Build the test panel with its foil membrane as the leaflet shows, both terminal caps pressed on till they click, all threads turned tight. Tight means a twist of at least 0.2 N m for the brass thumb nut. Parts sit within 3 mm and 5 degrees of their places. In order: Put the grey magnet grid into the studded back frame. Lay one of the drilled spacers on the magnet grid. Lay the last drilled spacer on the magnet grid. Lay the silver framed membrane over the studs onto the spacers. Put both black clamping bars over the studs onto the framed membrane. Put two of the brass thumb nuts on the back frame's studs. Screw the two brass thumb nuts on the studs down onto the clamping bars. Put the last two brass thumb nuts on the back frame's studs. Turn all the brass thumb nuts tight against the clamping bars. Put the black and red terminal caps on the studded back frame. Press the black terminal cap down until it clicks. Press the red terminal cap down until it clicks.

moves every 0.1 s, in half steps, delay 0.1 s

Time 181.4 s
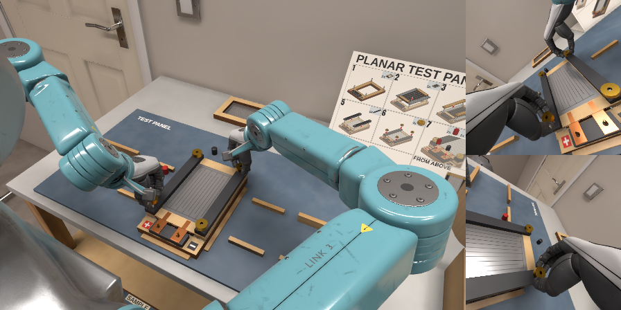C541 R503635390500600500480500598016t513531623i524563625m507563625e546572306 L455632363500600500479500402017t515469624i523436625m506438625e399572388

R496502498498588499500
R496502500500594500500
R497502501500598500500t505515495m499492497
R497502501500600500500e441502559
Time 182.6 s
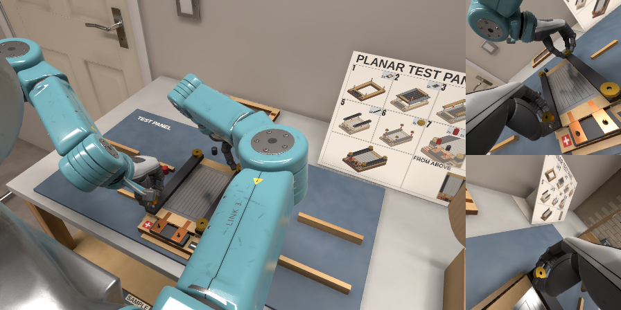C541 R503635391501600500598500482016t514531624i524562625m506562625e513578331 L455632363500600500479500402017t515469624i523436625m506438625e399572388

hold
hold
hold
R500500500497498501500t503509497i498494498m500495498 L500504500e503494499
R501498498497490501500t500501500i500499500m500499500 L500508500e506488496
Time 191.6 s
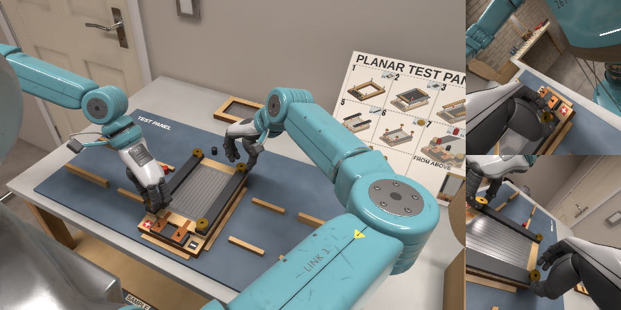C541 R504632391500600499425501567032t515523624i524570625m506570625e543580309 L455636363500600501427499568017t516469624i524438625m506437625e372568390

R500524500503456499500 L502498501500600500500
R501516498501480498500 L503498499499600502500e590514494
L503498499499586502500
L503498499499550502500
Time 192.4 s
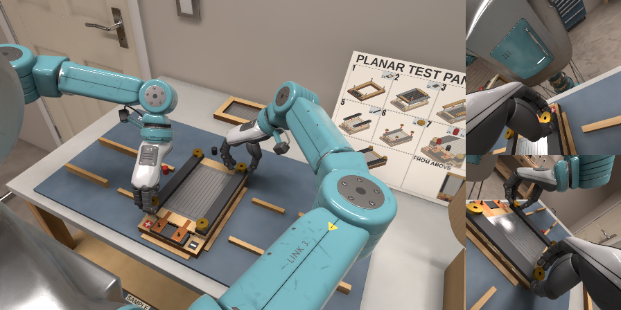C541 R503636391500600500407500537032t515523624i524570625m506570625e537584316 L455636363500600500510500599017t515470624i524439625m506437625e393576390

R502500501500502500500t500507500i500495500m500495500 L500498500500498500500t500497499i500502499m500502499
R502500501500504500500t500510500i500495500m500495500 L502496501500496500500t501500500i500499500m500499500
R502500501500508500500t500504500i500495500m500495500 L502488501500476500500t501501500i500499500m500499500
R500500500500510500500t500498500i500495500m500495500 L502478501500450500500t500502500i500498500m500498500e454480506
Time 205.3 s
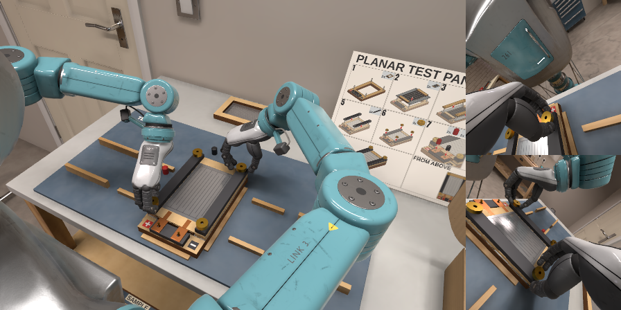C541 R504636391500600500407500537032t515523624i524571626m506570625e537585315 L455636364500600499511501599017t515469624i524437626m506437625e393576390

hold
L499498502
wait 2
R498500499500502500500t500506500i500493500m500495500 L499496502500498500500t500495499i499503499m500503499
R498500499500504500500 L499494502500492500500t501500500i500501500m500501500e493488501
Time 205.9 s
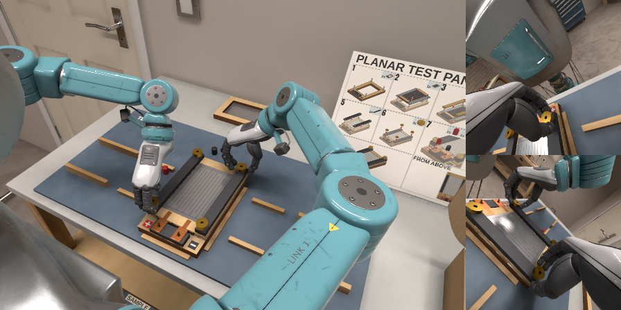C541 R504636391500600500407500538032t515523624i524571626m506570625e537585315 L455636364500600500510500599017t515469624i524437626m506437625e393576390

R499500497500508500500i500493500m500495500 L500484500503470499500t500501500i500499500m500499500
R501500498499512502500i500494499m500495500 L500476500503444499500t500502500i500499500m500499500
R500498500499522502500t501502499i500497499m500499499 L497478501500420500500t500502500i500498500m500498500e425478506
R500500500500536500500t501506499i499497499m500499499 L497486501498404499500t500503500i500497500m500497500e416474502
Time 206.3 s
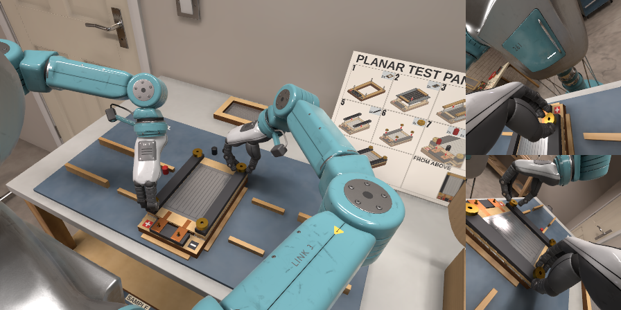C541 R504636391500600500412500547020t515528625i524562626m506563625e539584313 L455632364500600501474499597022t515471624i524435626m506435626e383572391

R500500500501558498500t501510497i499496498m500497498 L498494499498400499500t500505500i500494499m500495499e420470497
R501500498500576500500t501506498i499498499m500499499 L501498498498402499500i500496499
R500500500499576502500t501506498i499497499m500498499 L501498498498414499500m500497500e455448489
R500498500499566502500t501507498i499496499m500497499 L501498498500428500500e478432486
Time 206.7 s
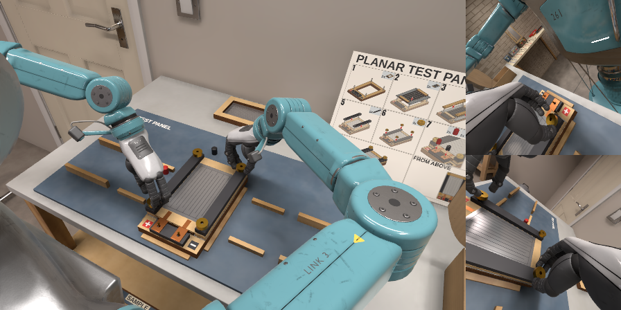C541 R504636391500600500442501582019t515530624i524563625m507564624e545579307 L455631364500600500419499559031t515476624i524430625m506430625e369564390

R500498500500560500500t501508498i499495499e507480490 L500500500500436500500
R500498500502558501500t502509498m500496499 L500500500500438500500e503442484
R500498500502556501500t502509498i499495499 L499500497498442499500e497474492
R500498500500554500500t502510498m499495499 L499500497498442499500
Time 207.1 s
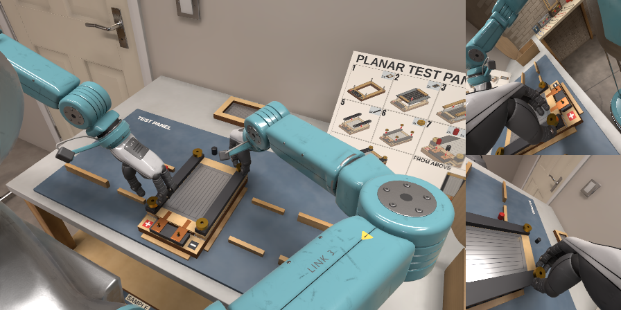C541 R504636391500600500475500597018t514530624i524562625m507564625e546576306 L455631364499600501403499523031t515476624i524430625m506430625e369553387

R500498500500554500500i499494498m499495498 L500500500500442500500
R500500500500564500500 L502500501500430500500
R500500500499580502500 L504500502501412498500
R500500500499592502500 L504498502501400498500e563520511
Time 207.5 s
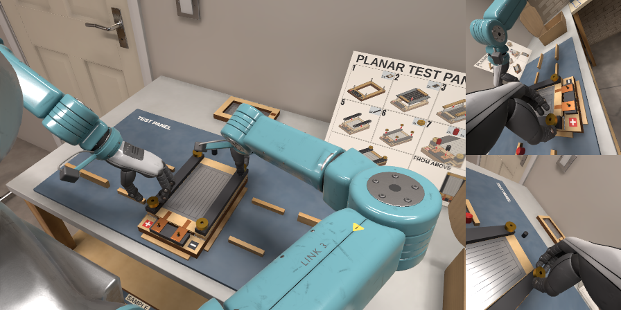C541 R504636391500600500526500596017t515530624i524562625m506563624e543576310 L455631364499600500405499468032t515476624i524430625m506430625e371558389

R500500500500596500500e447498555 L503498499501394498500
R500500500500598500500t502511497i499494498 L503502499501396498500
R498498499500598500500 L502504501500400500500e610512488
R498500499498598499500 L500514500500416500500
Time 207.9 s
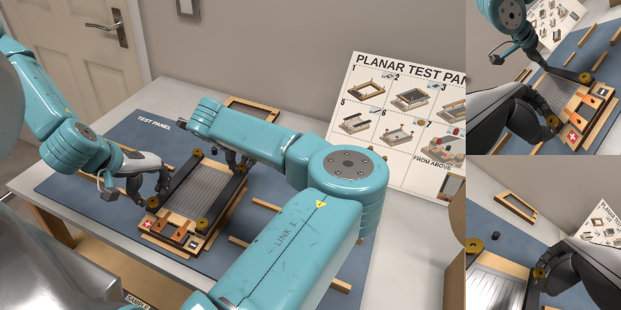C541 R504636391499600500582500557017t514530624i524562625m506563624e531577321 L455632364500600500451500413032t515476624i524430625m506430625e391560388

R500500500498598499500 L500524500502438501500
R498500499499598497500e417510544 L498524499501464503500
R498500499501596498500e414496540
R498498499501572498500
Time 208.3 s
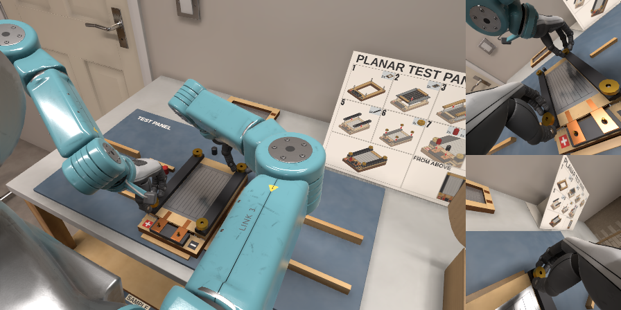C541 R503636391500600500600500490017t514531624i524563625m506563624e514579331 L455635364500600500479500402032t515476624i524430625m506430625e401564387

R498498499500534500500 L501500498500500500500
R500500500500508500500 L501500498
hold
hold
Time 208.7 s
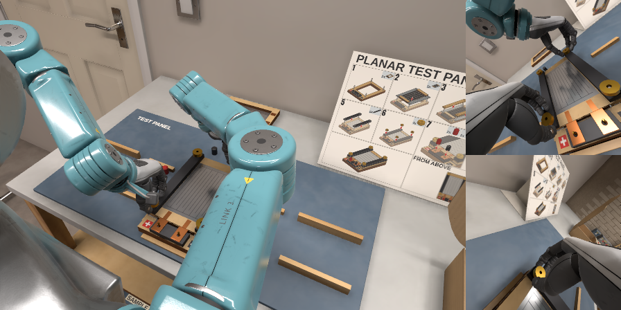C541 R503636391500600500597500475017t515531624i524563625m506563624e509579332 L455635364500600500479500402032t515476624i524430625m506430625e401564387

hold
hold
Rt501507498
Rt500505499i499494499m501497499 L500502500
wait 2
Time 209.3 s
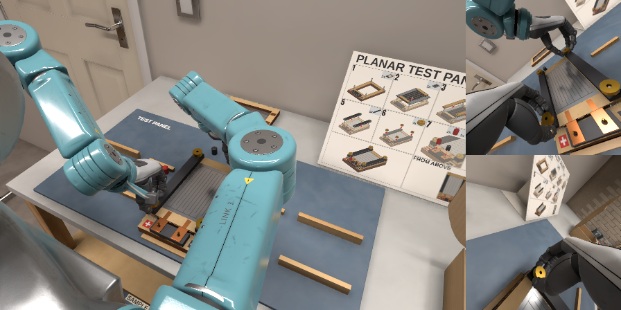C541 R503636391500600500597500475018t514530624i524562626m507563624e510579332 L455636364500600500479500402032t515476624i524430625m506430625e401564387

R498500499t501507498
hold
Rt500505499i499497499m500498499 Lt500498500i500502500m500503500
R500498500500498500500t500501500i500499500m500499500 L500500500500502500500t500492500i499508500m500509500
R500496500500490500500t500499500i500501500m500501500 L500500500500506500500t500499500i499500500m500501500
R500486500500468500500t500498500i500501500m500501500 L500500500500508500500t500495499i499502499m500502499
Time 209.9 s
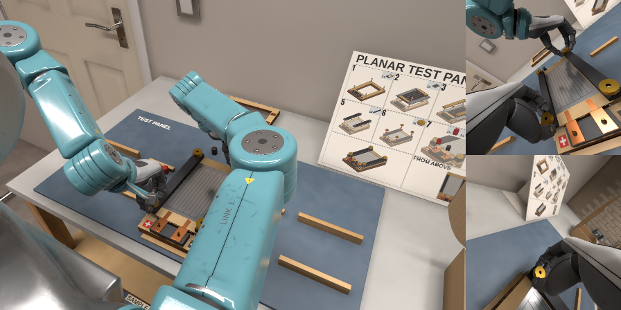C541 R503636391500600500598500478019t515529624i525564626m507564625e511579332 L455636363500600500477500403023t515472624i524434625m506435625e401564387

R500476500500442500500t500498500i500502500m500502500 L500500500500512500500t500502500i500504500m500504500
R502478501500418500500t500497500i500502500m500502500e571466468 L498500499500524500500i500503500m500504500e477488503
R503488499500404500500t500495500i500507500m500505500e580468457 L500498500500538500500t500503501i500503501m500504501
R501494498499398502500i499505499m500504500e582476449 L500500500500564500500t500501500i500499500m500501499
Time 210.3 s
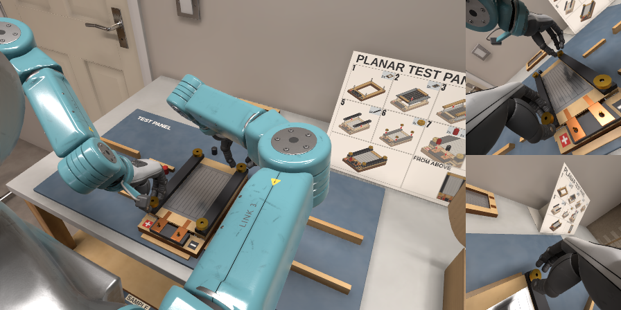C541 R504632391501600500595499531026t515526624i525567626m507567625e524573326 L455636364500600500461500408022t515474624i523436625m506437626e396562388

R501498498499396502500 L500500500498586499500t500495500i500501500m500502499
R500500500500396500500 L498500499498596499500t501490498i500503499m500504498e398486507
R500500500500396500500 L498500499500598500500t501488497i499505498m500506498
R502500501499396502500e557500442 L499500497500600500500i499506498
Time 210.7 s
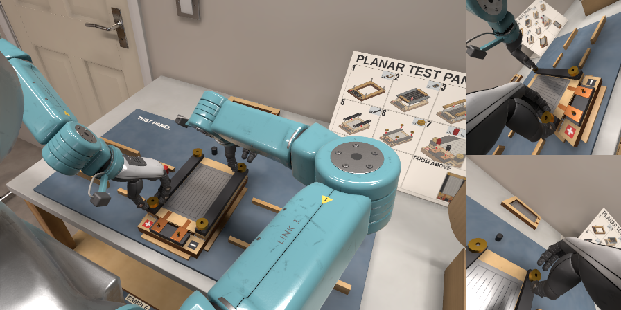C541 R503632391501600500548500588032t515523624i524570625m507570625e539572314 L455636364499600500413500450018t516470624i524436625m506438625e377560389

R502500501499402502500 L499500497498594499500t500490497i499508498m500507497
R502498501502426501500 L501498498498572499500m500507498e482460487
R502498501502450501500 L501498498498550499500
R502500501500462500500e506494492 L499500497500538500500i499507498
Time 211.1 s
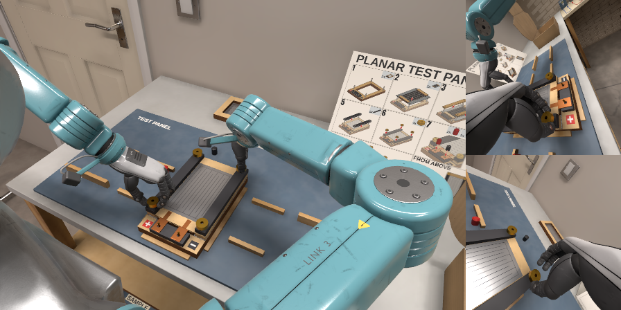C541 R504631391500600500494500600032t515523624i524570625m507570625e546572306 L455636364500600500400500501017t516470624i524437625m507439625e372553387

R499500502500464500500 L497500497500536500500e528448482
R500500500500462500500 L498500499500536500500e533446480
R501500498499460502500 L500500500500536500500e511488496
R500500500500458500500 L500500500500538500500e478550519
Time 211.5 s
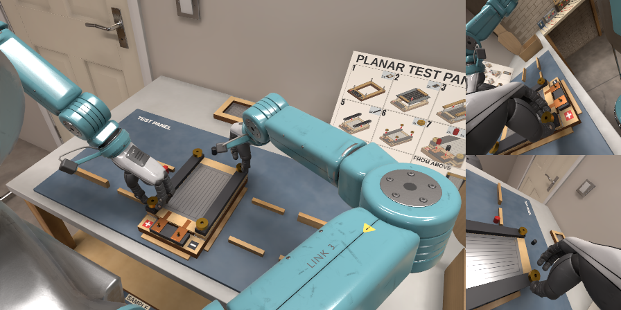C541 R504632391500600500467500595032t515523624i524570625m507570625e546573305 L455636364500600500404500527017t516470624i524437625m507439625e376545384

R499500502500456500500 L498500499500542500500t500493499i499504499m499504498e467588529
R499500502500456500500 L498498499499544502500e476590524
R502500501500454500500 L498498499500546500500t500492498i499505499m500505498e486582518
R502506501499438497500 L498500499500562500500t500494498i499505499m500505498e507578514
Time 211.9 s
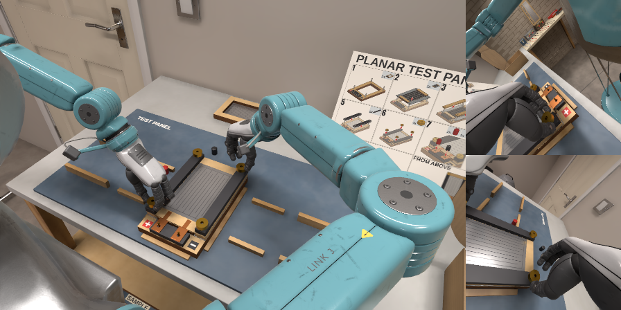C541 R504631391500600500443500582032t515523624i524570625m507570625e546576306 L455636364500600500414500551018t516470624i524437625m506439625e371559389

R500510500501420498500 L499500502502582501500
R498518499500426500500 L499500502502596501500t499493498
R498524499500446500500 L499500502500600500500t499492498i499506498
R497518501500470500500 L499500502500600500500t499491498m500506497e585518496
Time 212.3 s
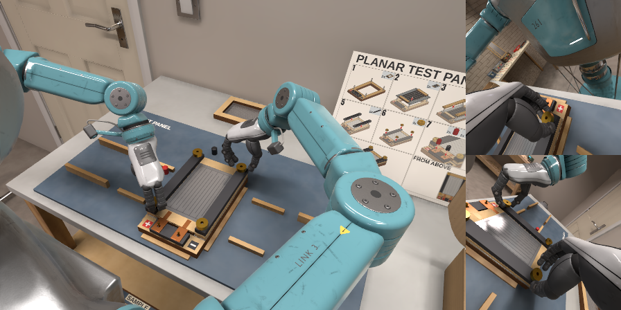C541 R504635391500600500409500542032t515523624i524570625m507570625e538583314 L455636364500600500465500594017t516470624i524437626m506439625e381574391

L500500500500596500500t499490498i499507498m500507497
L500500500502564501500
R502500501 L499500502502526501500
Lt499492498i499505499m500505498
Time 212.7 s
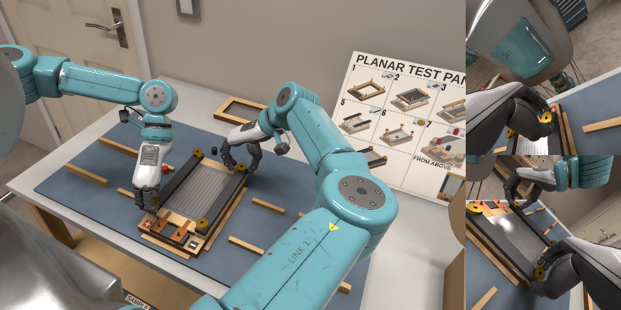C541 R504636391500600500407500538032t515523624i524570625m507570625e537584315 L455636363500600500511500599017t516470624i524437625m506439625e393576390

Lt499493498
Lt500492498i499506498
Rt501505500i500496500m500496500 Lt500496499i499503499m500503499
R500500500500502500500i500491500m500491500 L499498502500496500500t500499500i500501500m500501500
R502500501500506500500t500505500i500491500m500496500 L499492502500484500500t500501500i500499500m500499500
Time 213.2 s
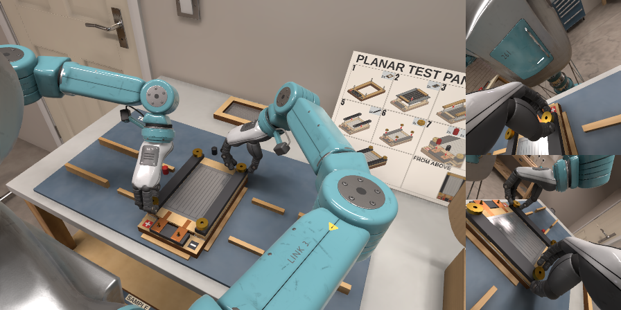C541 R504636391500600500407500538027t515526624i524568625m507568625e537584315 L455636363500600500511500599018t515470624i524437626m506438625e393576390

R502500501500510500500t500504500i500496500m500496500 L497482501500460500500t500502500i500499500m500499500e460482506
R500500500500516500500t500504500i500501500m500497500 L498478499500434500500t500502500i500498500m500498500e438474507
R500500500500526500500t500501500i499498500m500499500 L498482499500410500500t500503500i500498500e419474505
R500500500500544500500t501505499i499495499m500499499 L500490500500400500500t500505500i500494500m500493500e414472501
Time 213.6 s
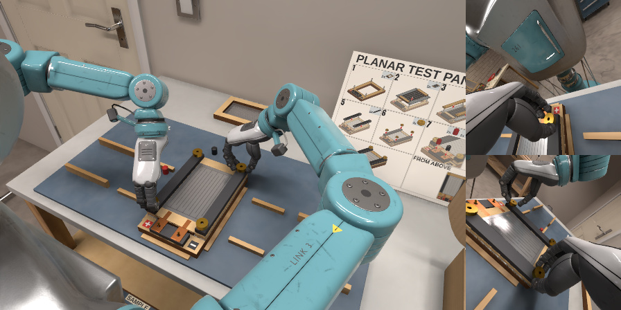C541 R504636391500600500411500546019t515529625i524565626m507562625e540584313 L455632364500600500476500597022t515472624i524435626m506436626e382572391

R500500500501566498500t501508497i499493498m500498498 L500494500501400498500t500504500m500494499e421466495
R501500498500578500500t501506498i499495499m500498499 L501498498501408498500
R499500497501572503500t502507498 L499498497498422499500i500499500e462442487
R498500499501562503500t503508498i499495498m499498499 L500500500498432499500m501499500
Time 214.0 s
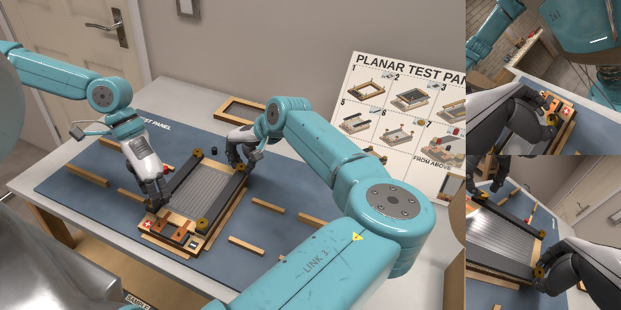C541 R504636391501600500436501577018t514530624i524563625m507562624e545580308 L455631364500600501425499566032t515476624i524429626m506430625e371566390

R498498499500556500500t503509498i499494498m499497499 L500500500500438500500
R498498499500554500500t503511497i499494498m500496499e498488499 L499500497498442499500e504448482
R498498499500554500500i499493498 L499500497498444499500e501482494
R498500499499554502500t503512497i499492498m500496499 L501500498498444499500
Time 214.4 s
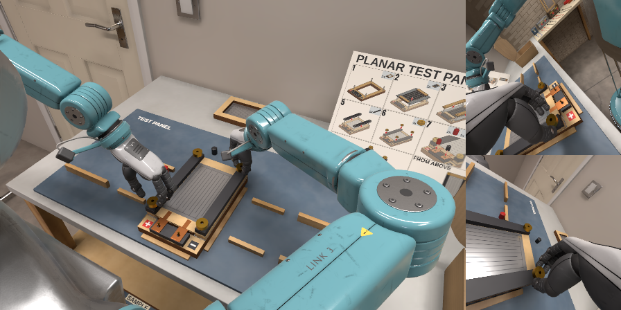C541 R504636391501600500473500596017t514530624i524563625m506561624e546575306 L455631364500600501403499526032t515477624i524429626m507429625e369553387

R497500501499554502500 L500500500500440500500
R498500499500566500500 L500500500500426500500
R498500499500582500500e468496538 L502498501500410500500e541526512
R497500501500594500500 L504498502501398498500
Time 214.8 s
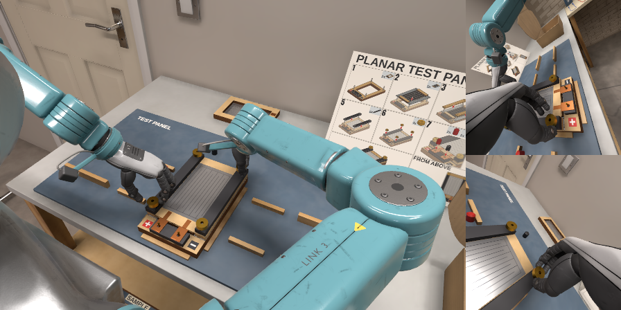C541 R504636391500600500521500598016t514530624i524562625m506561625e542575310 L455632363499600500404499473032t515477624i524429626m507429625e372558389

R497500501498598499500 L504498502501394498500e600508501
R497500501498598499500 L502504501501396498500
R497500501500598500500t505512497e428508558 L499508502500402500500e607510486
R497500501500600500500 L500516500502420501500e589514487
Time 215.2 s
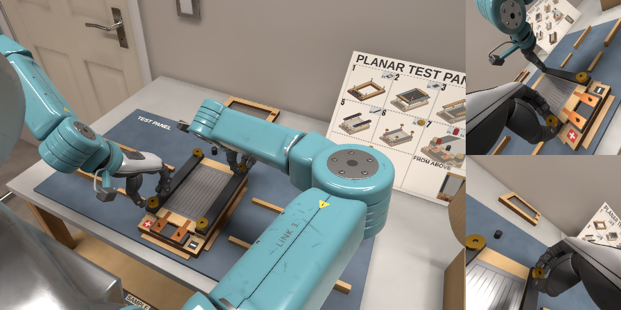C541 R504636391500600500578500562016t513530624i524562625m506561624e530576322 L455632363501600500447500416032t515477624i524429626m507429625e392560388

R497500501500600500500 L500524500502444501500
R497500503498600499500 L500522500499470502500
R497500503497596501500e411514542 L497512501499488502500
R497500501497566501500
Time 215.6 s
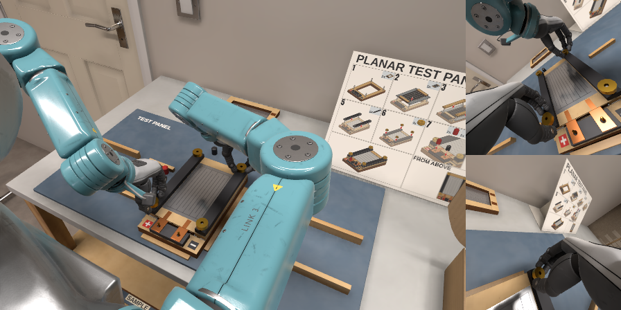C541 R504636391500600500600500497017t513530624i524562625m506561625e513579331 L455635363500600500479500402032t515477624i524429626m507429625e401564387

R497500501500530500500 L500500500
hold
R499500502t506513497
hold
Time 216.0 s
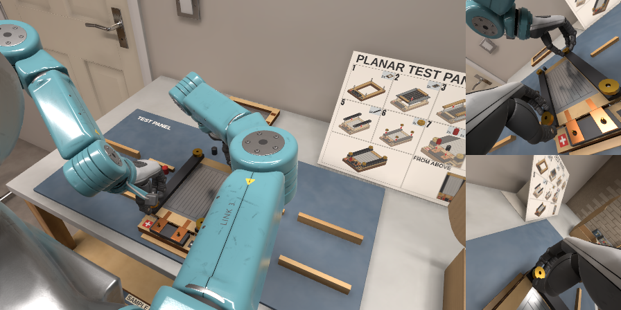C541 R504636391501600500597499476017t513530624i524562625m506561625e510579332 L455635363500600500479500402032t515477624i524429626m507429625e401564387

hold
R499500502499498502500t506511497i499494498 L501500503500502500500t500498500i500504499m500501500
R499496502499492502500t502504499i499497499m500498499 L500500504500506500500t500493500i500507499m500507500
R501486503499470502500t500499500i500501500m500501500 L500502504500508500500t500495500m500510500
R501478503497446501500 L499502502500512500500t500496500i500504500m500505500
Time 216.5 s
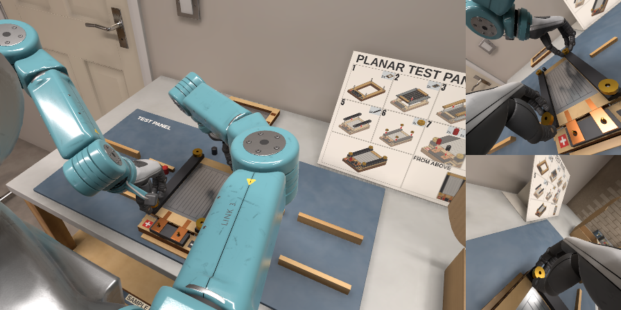C541 R504635391501600500598500480018t513529624i524563626m506562625e513579331 L455635364500600500477500403024t515473624i524434625m507433625e400564387

R500478500497422501500t500499500i500501500m500502500e567468468 L500500500500522500500t500501500i500504500m500504500
R499488497497404501500t500497500i500504500m500503500e578468458 L500500500500536500500m499500500
R501494498499398502500t501494500i500507500m500507500e581474451 L500500500500562500500t500495499i499500500m500502499
R501498498499396502500t501495500 L498500499498584499500t500489497i499501499m500504498
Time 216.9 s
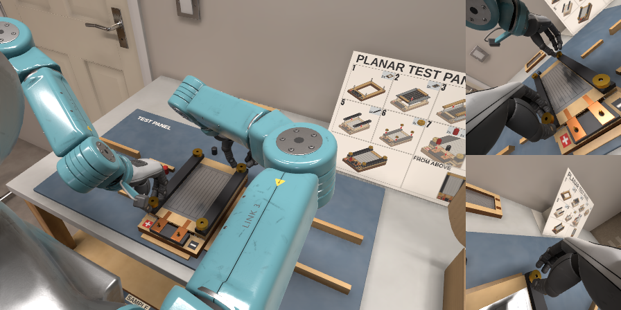C541 R504632391500600500592500539023t513527624i524566626m506565625e528572323 L455636364500600500457500410021t516474625i524438625m506437625e393562388

R498500499500396500500 L497500501498596499500t500487497i499503499m500505498e396486508
R500500500500396500500t501499500 L499500502500598500500t500488497i499505498m500505498
R503500499499396502500m500501500e560502439 L500498500500598500500i499506498e422474494
R503500499499402502500 L500500500500596500500t500489497i499507498m499506498
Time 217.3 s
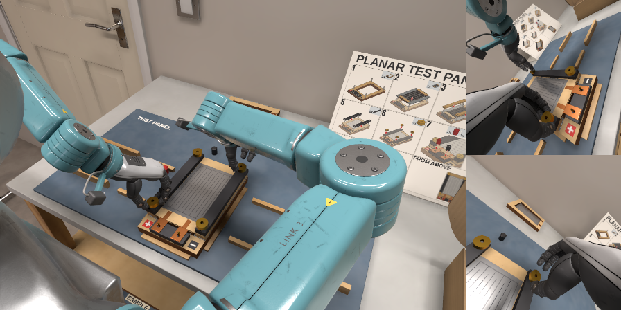C541 R504632391501600500541500591032t515523624i524570626m506570625e542572311 L455636364499600500410500457018t516470624i524437625m507438625e374559389

R502498501502424501500 L499500502498574499500
R501500503502448501500 L499498502498550499500
R501500503499460502500e507496490 L500498500500538500500e515454485
R499500502499462502500 L498500499500536500500
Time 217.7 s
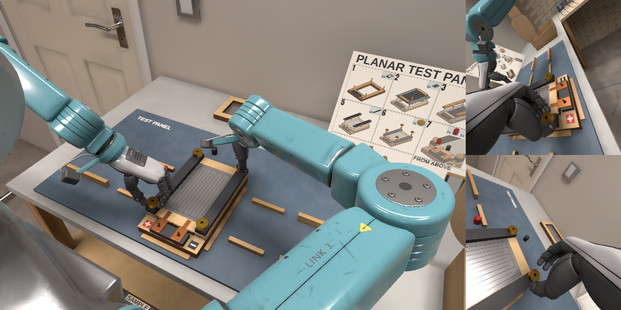C541 R504632391501600500492500600032t515523624i524570626m506570625e546573306 L455636364500600500400500504017t516470624i524437625m506439625e372551386

R500498500500462500500e502494495 L497500501500536500500e529448480
R500500500500462500500 L501500503500536500500e512492497
R500500500500458500500 L501500503502538501500e483552519
R499502502500454500500 L500500500500542500500t498489497
